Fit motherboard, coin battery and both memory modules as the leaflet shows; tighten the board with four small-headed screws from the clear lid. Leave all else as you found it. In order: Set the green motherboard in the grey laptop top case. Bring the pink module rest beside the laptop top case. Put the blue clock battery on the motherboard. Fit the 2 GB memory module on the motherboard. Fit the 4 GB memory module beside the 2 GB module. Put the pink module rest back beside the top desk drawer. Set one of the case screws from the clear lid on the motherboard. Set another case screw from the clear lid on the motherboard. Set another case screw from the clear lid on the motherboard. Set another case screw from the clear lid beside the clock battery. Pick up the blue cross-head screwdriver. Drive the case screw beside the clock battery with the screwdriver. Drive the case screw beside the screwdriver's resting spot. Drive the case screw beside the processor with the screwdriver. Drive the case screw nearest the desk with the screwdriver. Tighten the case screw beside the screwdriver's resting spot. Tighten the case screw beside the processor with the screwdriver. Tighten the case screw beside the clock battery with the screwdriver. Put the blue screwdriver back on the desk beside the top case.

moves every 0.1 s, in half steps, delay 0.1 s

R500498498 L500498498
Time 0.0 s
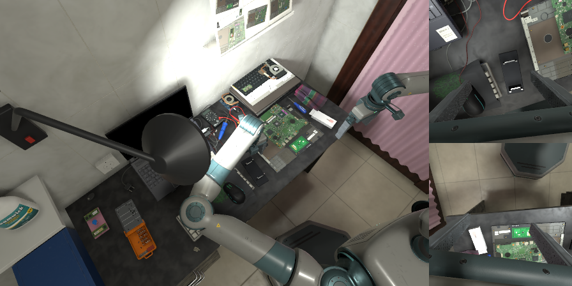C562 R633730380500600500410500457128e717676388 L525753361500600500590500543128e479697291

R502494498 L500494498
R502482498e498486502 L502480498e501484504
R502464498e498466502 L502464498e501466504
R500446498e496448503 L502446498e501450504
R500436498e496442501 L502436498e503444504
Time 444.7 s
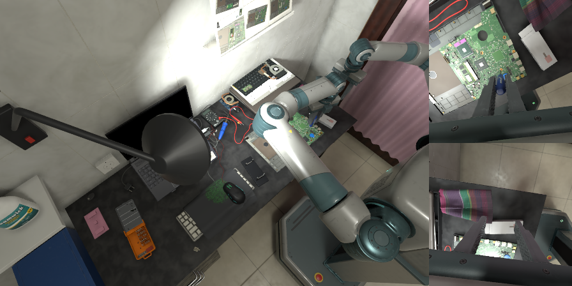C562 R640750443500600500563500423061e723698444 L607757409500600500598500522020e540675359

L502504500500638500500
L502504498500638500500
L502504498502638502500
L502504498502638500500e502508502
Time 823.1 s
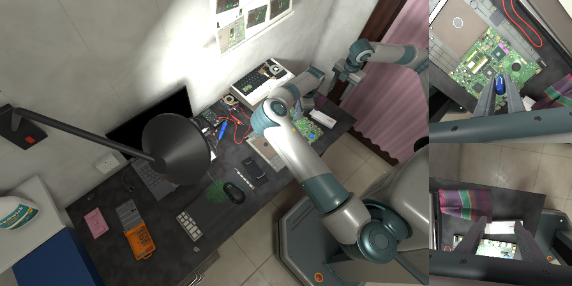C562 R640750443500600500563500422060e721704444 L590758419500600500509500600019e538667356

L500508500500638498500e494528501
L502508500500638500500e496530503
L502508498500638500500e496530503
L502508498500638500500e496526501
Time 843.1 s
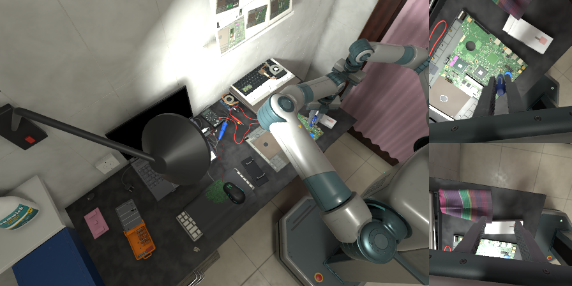C562 R640750443500600500563500422060e721704444 L607758409500600500600500503019e543664359

L497498496500364502500
L497498494500364500500e516470501
L497498494500364500500
L499498494500364500500e518468499
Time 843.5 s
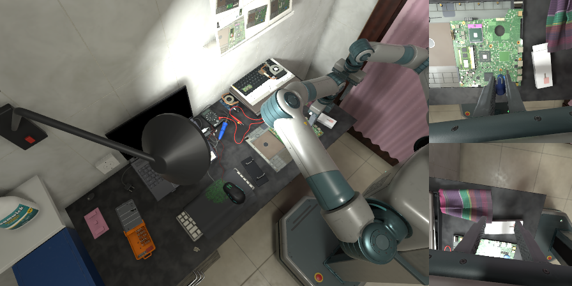C562 R640750443500600500563500422060e721704444 L607758409500600500563500577019e546659359

L499498494500370502500
L499500496500442502500
L500502498500536500500
L500502500500606500500e487534504
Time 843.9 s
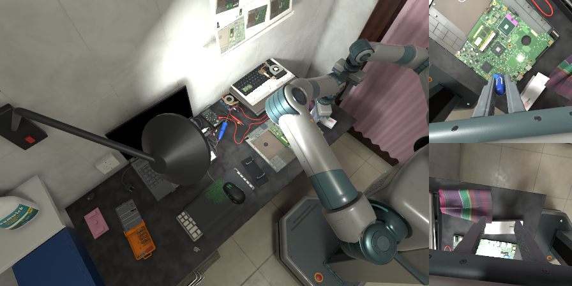C562 R640750443500600500563500422060e721704444 L607758409499600500510500599019e549654358

L500502500500632500500
L500502500500638500500e484536503
L500502500500638500500
L500502500500638500500e489536504
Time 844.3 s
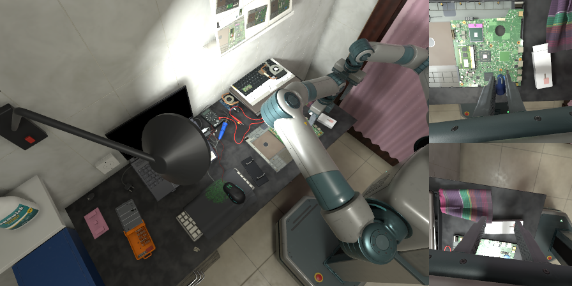C562 R639750443500600500563500422060e721704444 L607758409500600500578500563019e546659359

L502502500500638500500
L502502498500638500500e492532503
L502502498500638500500
L502502498500638500500e494528503
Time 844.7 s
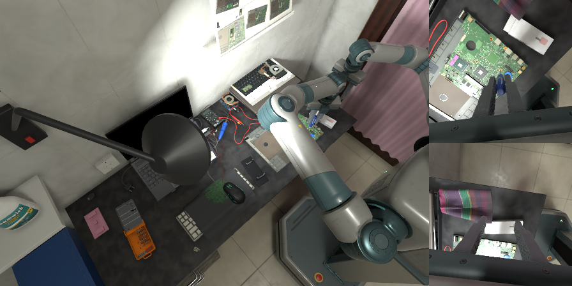C562 R640750443500600500563500422060e721704444 L607758409500600500599500483019e544664359

L502502498500638500500
L501502496500638500500e496524503
L501502496500638500500
L501502496500638500500
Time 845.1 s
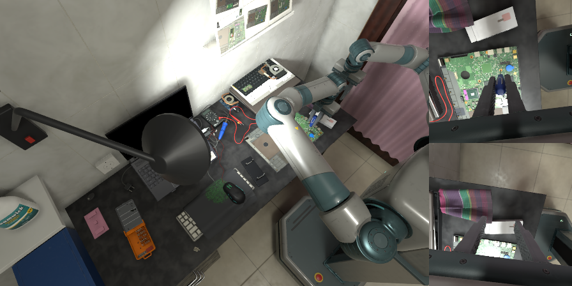C562 R640750443500600500563500422060e721704444 L608758409500600500553500415019e542668359

L499502494500638500500e494524501
L499502494500638500500
L499502494500638500500e494518499
L499502494500638500500
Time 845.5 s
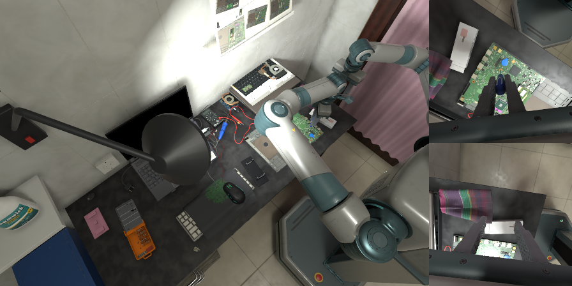C562 R640750443500600500563500422060e721704444 L608758409500600500471500404019e541672359

L497502496500638500500e496520501
L497502496500638500500
L497502496500638500500e496514499
L495502497500638500500
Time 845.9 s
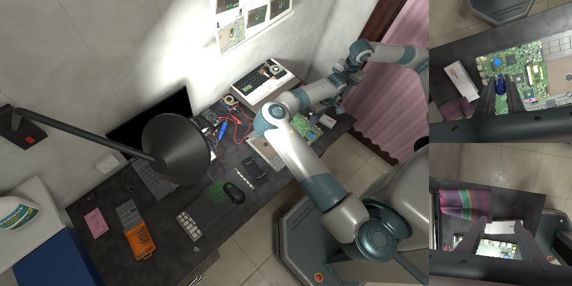C562 R640750443500600500563500422060e721704444 L608758408500600500409500459019e540674359

L495502497500638500500
L496502499500638498500e494520499
L496502499500604498500
L498502498500558500500
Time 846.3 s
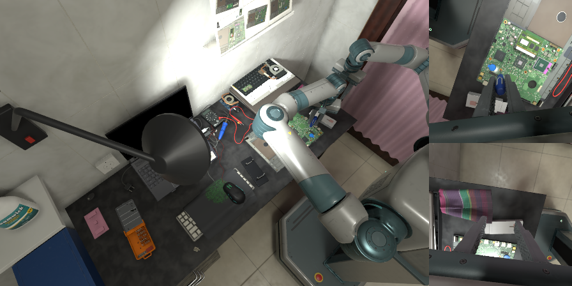C562 R639750443500600500563500422060e721704444 L607758408500600500409500541019e540677359

L500502498500522500500
hold
hold
hold
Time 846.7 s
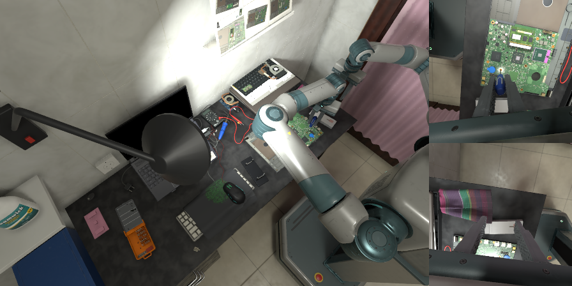C562 R640750443500600500563500422060e721704444 L607758408500600500416500555019e539677359

L500500498500454500500
L502498498500406500500e504492501
L502498498502372500500
L504498497502366502500
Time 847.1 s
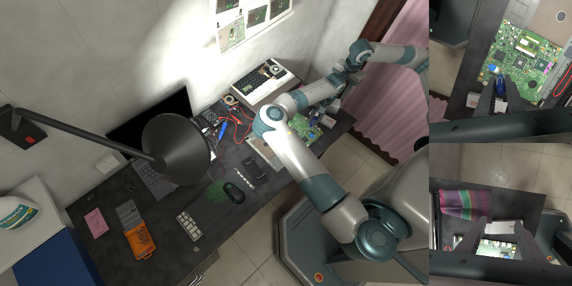C562 R640750443500600500563500422060e721704444 L607758408500600499403500522019e540677359

L502498498502364502500e504490501
L502498500500364500500
L500498500500364500500e504490501
L502498500500364500500e509484503
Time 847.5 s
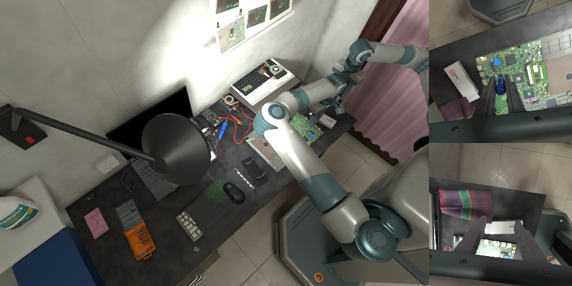C562 R640750443500600500563500422060e721704444 L608758408500600500419500442019e540674359

L500498500502364500500
L500498500502364502500
L500498500500364500500e509484503
L498498502500364500500
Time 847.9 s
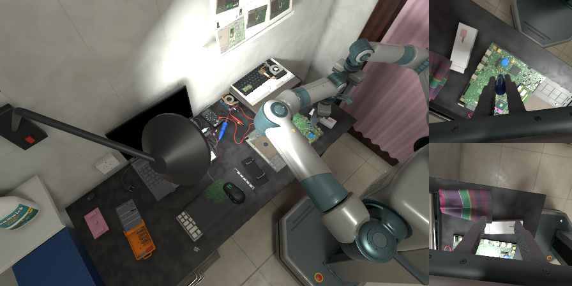C562 R640750443500600500563500422060e721704444 L608758409500600500490500400019e541672359

L498498500500364500500
L498498500500364502500e509488503
L498498498500364502500e511482502
L498498498500364502500
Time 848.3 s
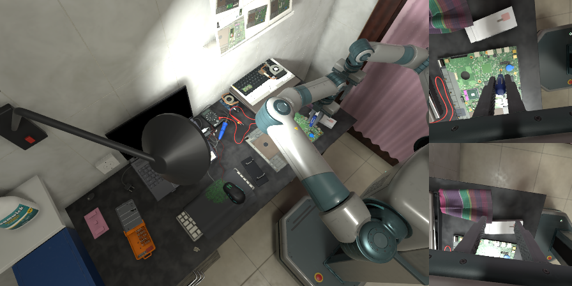C562 R639750443500600500563500422060e721704444 L608758409500600500568500427019e542669359

L496498499500364502500e510476500
L495498497500364500500
L495498497502364500500
L497498494502364502500e512474500
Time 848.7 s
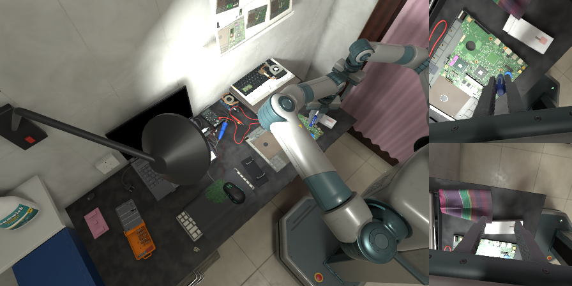C562 R640750443500600500563500422060e721704444 L607758409500600500600500503019e544664359

L497498494500364502500
L497498494500364500500e518468501
L497498494500364500500
L499498494500364500500
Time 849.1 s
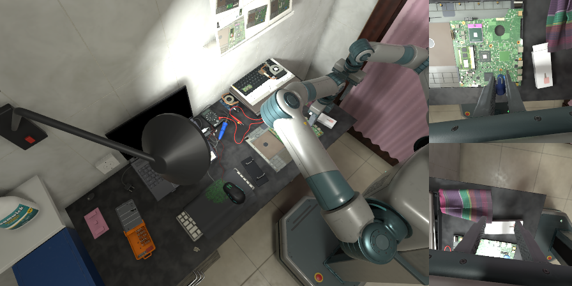C562 R640750443500600500563500422060e721704444 L607758409500600500563500577019e546659359

L501498494500372502500e523472502
L501500496500442502500
L500502498500536500500
L500504500500606498500e484532503
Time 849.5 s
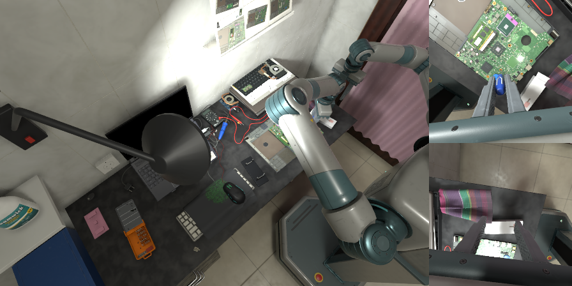C562 R640750443500600500563500422060e721704444 L607758409499600500510500599019e549654358

L498502500498632498500
L500502500498636498500
L502502500500638500500e487540504
L502502500500638500500
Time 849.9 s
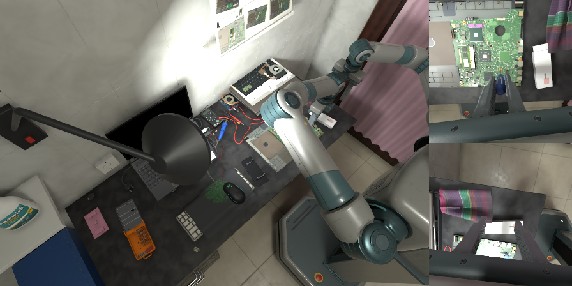C562 R639750443500600500563500422060e721704444 L607758409500600500578500563019e546659359

L502502498500638500500e490534504
L502502498500638500500
L502502498500638498500e490530502
L502502498500638500500
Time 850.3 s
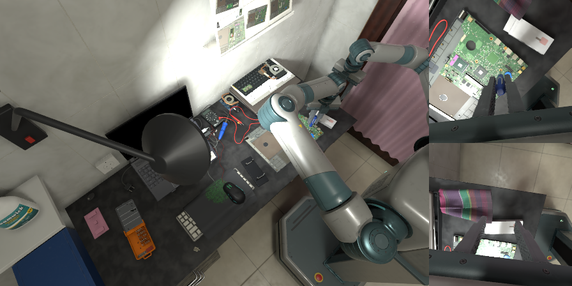C562 R640750443500600500563500422060e721704444 L607758409500600500599501483019e544664359

L501502496500638500500
L501502496500638500500e496526503
L501502496500638500500
L501502496500638500500
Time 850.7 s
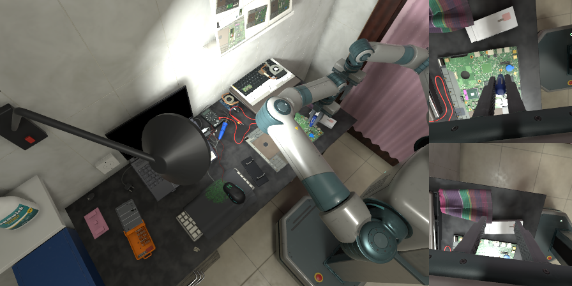C562 R640750443500600500563500422060e721704444 L608758409500600500553500415019e542668359

L501502494500638500500e494524501
L499502494500638500500
L499502494500638498500e494518499
L499502494500638500500
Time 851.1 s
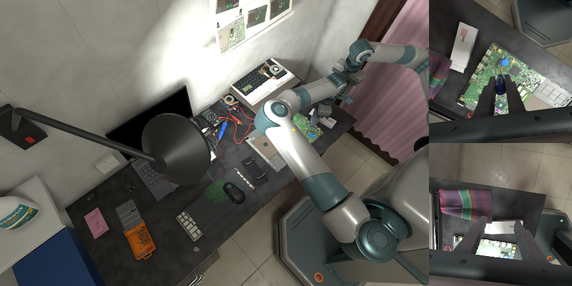C562 R640750443500600500563500422060e721704444 L608758409500600500471500404019e541672359

L497502496500638500500
L497502496500638500500e496522501
L497502496498638498500
L497502496500638498500e496514499
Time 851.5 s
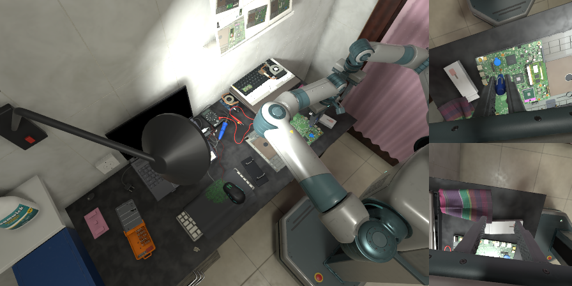C562 R640750443500600500563500422060e721704444 L608758408500600500409500459019e540674359

L495502497500638498500
L495502497500638498500
L498502498500606500500
L498502498500558500500
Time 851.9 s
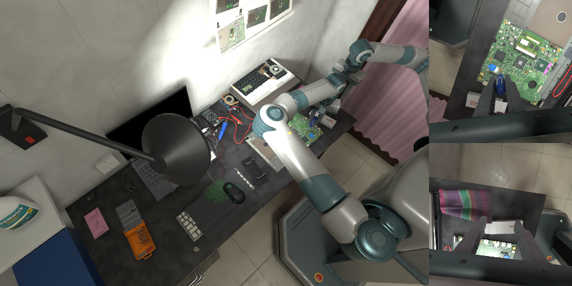C562 R640750443500600500563500422060e721704444 L607758408500600500409500540019e540676359

hold
hold
hold
L502500498500454500500e502498502
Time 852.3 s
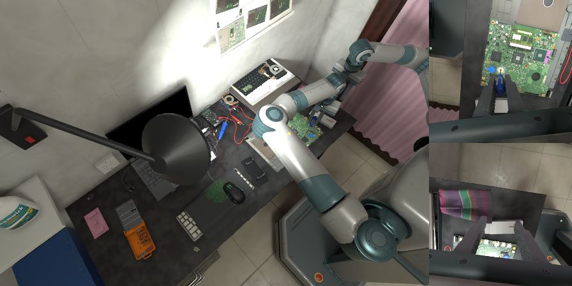C562 R640750443500600500563500422060e721704444 L607758408500600500416500554019e539678359

L502498498500408500500
L502498498500374500500e504488501
L502498498502366500500
L502498498502364500500
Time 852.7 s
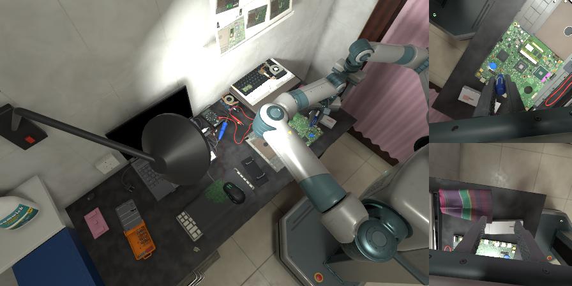C562 R640750443500600500563500422060e721704444 L607758408500600499400500501019e540676359

L502498500502364502500e507490503
L502498500500364500500e509484503
L502498500500364500500
L500498500500364500500
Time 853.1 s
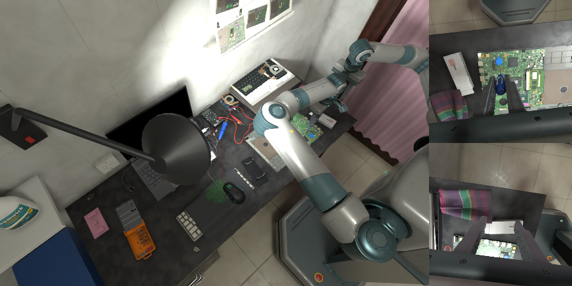C562 R640750443500600500563500422060e721704444 L608758408500600500433500426019e540674359

L500498500500364500500e507490503
L500498500500364500500
L500498500500364502500e509484503
L500498500500364502500e511482502
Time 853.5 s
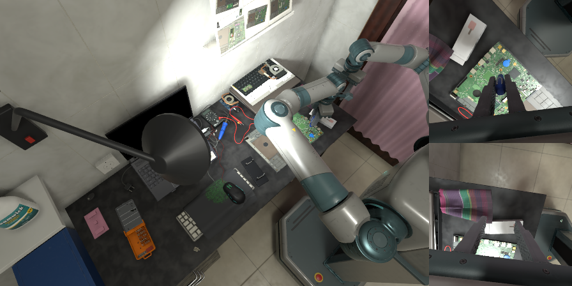C562 R639750443500600500563500422060e721704444 L608758409500600500512500401019e541671359

L498498500500364500500
L496498499500364500500e508480501
L496498499500364500500
L498498498500364500500
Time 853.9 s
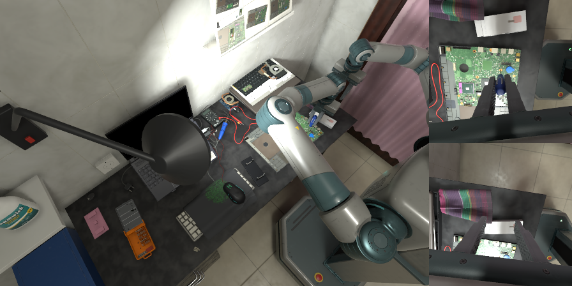C562 R640750443500600500563500422060e721704444 L607758409500600500582500443019e543668359

L497498496500364502500e510478500
L497498496500364502500
L497498496500364502500e512472500
L497498496500364500500
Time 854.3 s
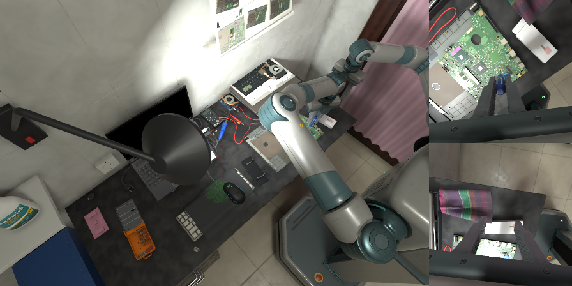C562 R640750443500600500563500422060e721704444 L607758409500600500597500524019e544663359

L497498494500364500500e514472500
L497498494502364500500
L499498494500366502500
L499498494500372502500e520470501
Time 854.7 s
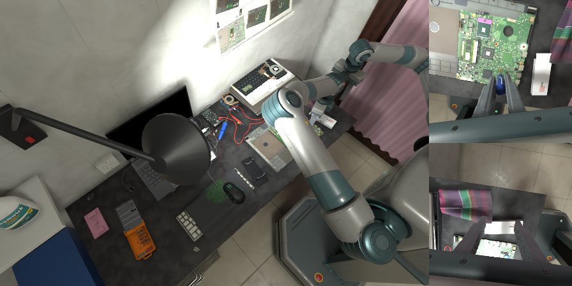C562 R640750443500600500563500422060e721704444 L607758409500600500546500589019e546658358

L499500496500442500500
L500502498500536500500
L500504500500606500500e487534504
L500502500500632500500
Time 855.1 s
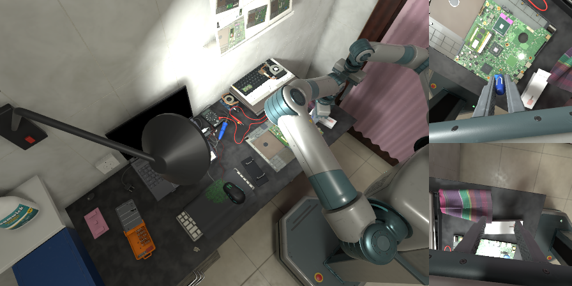C562 R640750443500600500563500422060e721704444 L607758409499600500526500597019e548655358

L500502500500636498500
L500502500500638500500e484540503
L502502500500638500500
L502502498500638500500e492530503
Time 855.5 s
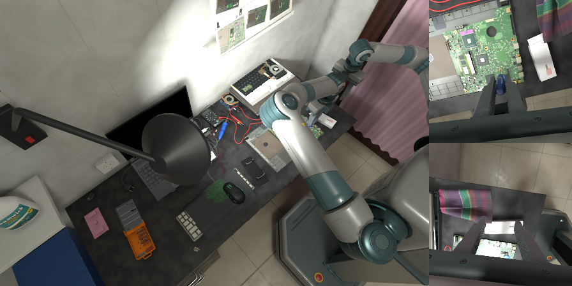C562 R639750443500600500563500422060e721704444 L607758409500600500589500545019e545661359

L502502498500638500500
L502502498500638500500e494526503
L502502498500640500500
L502502498500638500500
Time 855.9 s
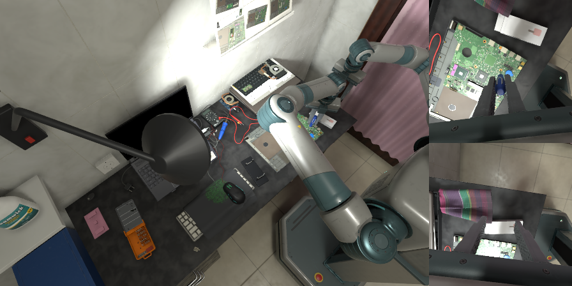C562 R640750443500600500563500422060e721704444 L607758409500600500593500463019e543665359

L501502496500638500500e492530501
L501502496500638500500
L501502496500638500500e494524501
L501502496500638500500
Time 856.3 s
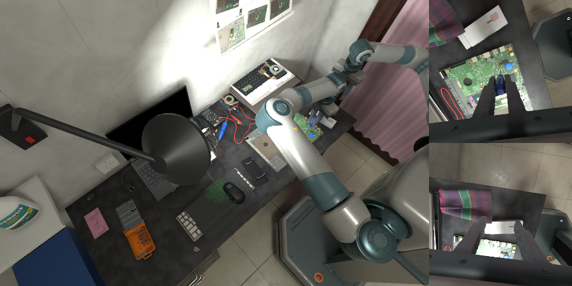C562 R640750443500600500563500422060e721704444 L608758409500600500534500406019e542670359

L499502494500640500500e496518501
L499502494500640498500
L499502494500638498500
L497502496500638500500e494522499
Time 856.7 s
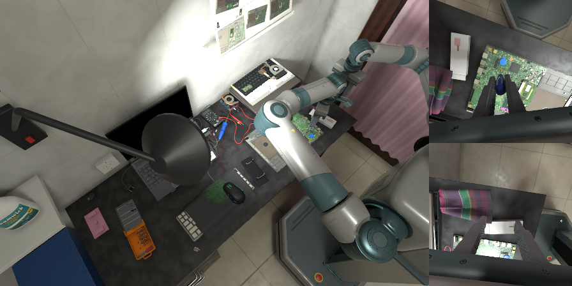C562 R640750443500600500563500422060e721704444 L608758408500600500451500413019e541672359

L497502496500638500500
L497502496500638498500e496512499
L497502496500638498500
L497502496500638498500
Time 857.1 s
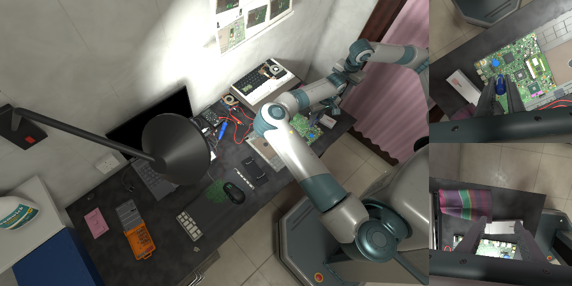C562 R640750443500600500563500422060e721704444 L607758408500600500402500479019e540675359

L497502496500638500500e496516499
L497502496500606498500
L498502498500558498500
hold
